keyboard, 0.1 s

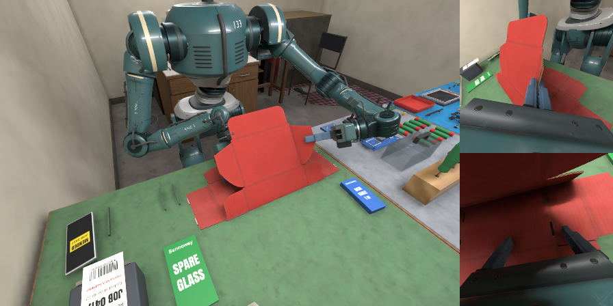R 28 510 494, 30 74 -60, -89 0 -45, 100. L 247 392 534, -92 35 15, 32 51 80, 2. Base. Camera 1330, -1 64 77, 100 1 0

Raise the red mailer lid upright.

L> d6 r3 s7 i3 q4 j5 x2
